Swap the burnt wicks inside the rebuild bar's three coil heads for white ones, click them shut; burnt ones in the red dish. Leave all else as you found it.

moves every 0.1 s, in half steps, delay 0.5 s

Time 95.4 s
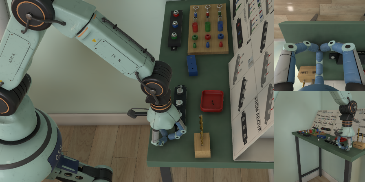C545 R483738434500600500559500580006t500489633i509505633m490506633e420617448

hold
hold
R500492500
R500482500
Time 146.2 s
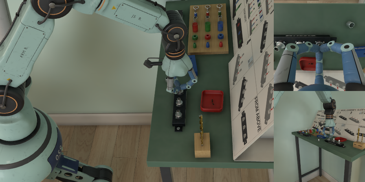C545 R496731478501600500559500581001t500493632i508505632m492504633e425620464

R500512500i478487478m523488477
R500516500t500516486
R500516500
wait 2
R500506500t500509494i487493490m513493490
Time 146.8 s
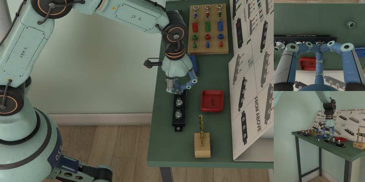C545 R496731478501600500559500581001t500493632i508505632m492505632e425620464

R500500500t500501500i499500500m501500500
R500498500t500498500i502501500m498501500
Rt500496500i504502500m496502500
Rt500490500i507504500m493504500
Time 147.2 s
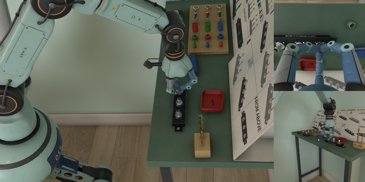C545 R496731478501600500559499581001t500493632i508505632m492505632e425620464

R500498500
R500488500
R499476502
R494472510
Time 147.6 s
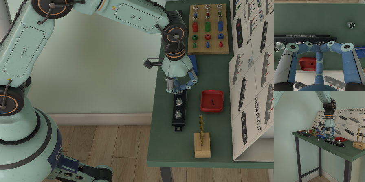C545 R496731478501600500559500581002t500493632i508505632m492505632e425620464

R487472523
R478476543
R471486560
R467502567
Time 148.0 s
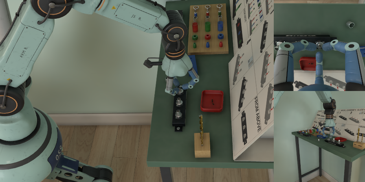C545 R496730478501600500559500581018t500483633i515509632m486508632e424619464

R468516565
R474532550502500501500
R484542532
R494542515
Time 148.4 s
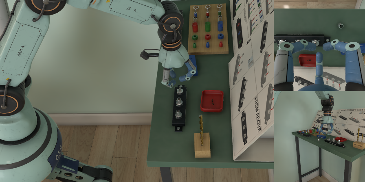C545 R494724483501600500559500581019t500483632i515509633m485509633e420617465

R500536504
R500520500
hold
hold
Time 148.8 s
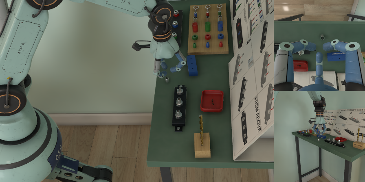C545 R487727496501600500559500581019t500483632i515509633m485509633e419616470

hold
R501514498
R499526497
R499524497
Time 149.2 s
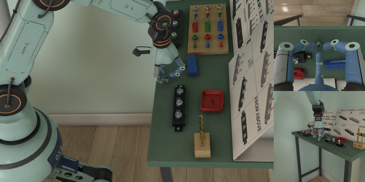C545 R486734498500600500559500581019t500483632i515509633m485509633e422619471

R500516500
R500508500
hold
hold
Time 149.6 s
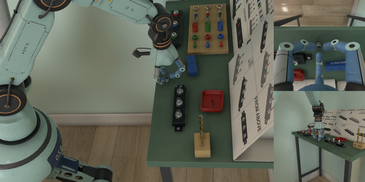C545 R486736497500600500559500581019t500483632i515509633m485509633e422619471

Rt500505500i496498500m504498500
hold
Rt500505500i496498500m504498500
Rt500504500i496497500m504497500
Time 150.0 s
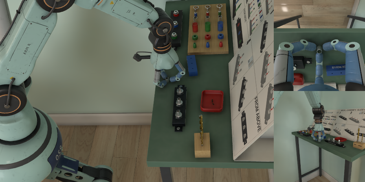C545 R486739497500600500559500581019t500483632i515509633m485509633e424620472

Rt500504500i496497500m504497500
Rt500505496i492495494m508495494
Rt500511490i484491484m516491484
Rt500516486i478488477m522488477
Ri479488479m522489479
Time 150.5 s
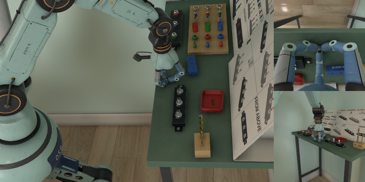C545 R486739497500600500559499581010t500488633i512507633m489507633e424620472

Rt500515488
hold
hold
R500492500
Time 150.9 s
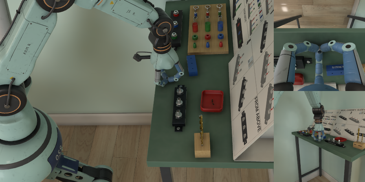C545 R486739497500600500559499581006t500490632i510506632m490505632e424620472

R500482500
R500466500
R501452498
R506446490
R510448478
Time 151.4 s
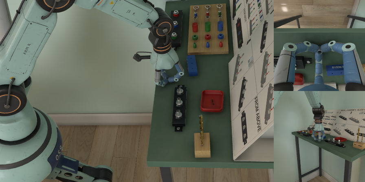C545 R486739497500600500559500581006t500490631i510506632m489504632e424620472

R521460459
R530474441i480487480m523491479
R534492434
R534504439
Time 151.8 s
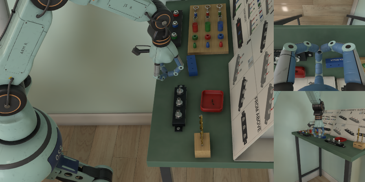C545 R487731497501600500559499581006t500490631i510506632m489504632e421618471

R525512455
R515516469
R508510486
hold
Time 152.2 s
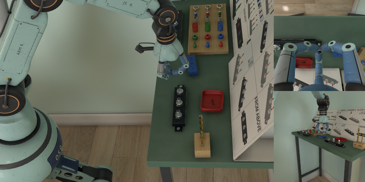C545 R492723487500600501559499581006t500490631i510506632m489505632e419616467

R500500500
hold
R500502500
R498512499
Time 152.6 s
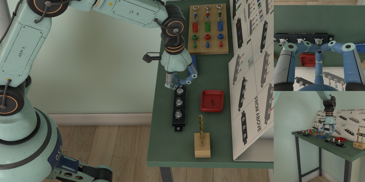C545 R496726478500600501559499581006t500490631i510506632m489505632e423618464

R498524499
R498526499
R498522499
R500518500
R500514500m524492479
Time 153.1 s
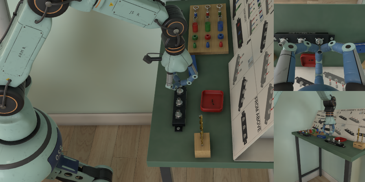C545 R497726478500600500559499581006t500490631i510506632m489505632e423618464

R500514500
R500516500
R500520500
R500526500
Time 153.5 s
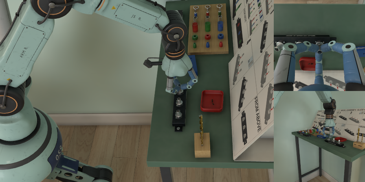C545 R496731478500600500559499581006t500490631i510506632m489505632e425620464

R500528500i479487480m522489480
hold
hold
R500512500t500511492i484490487m517491487
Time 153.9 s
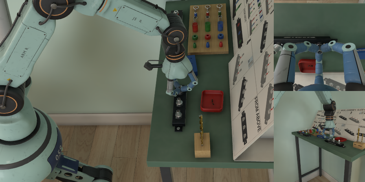C545 R496733478501600501559499581006t500490631i510506632m490505632e426621464

R500500500t500504497i494496496m507497496
R500500500t500499500i501500500m500501500
R500500500t500497500i503502500m498502500
Rt500496500m497502500
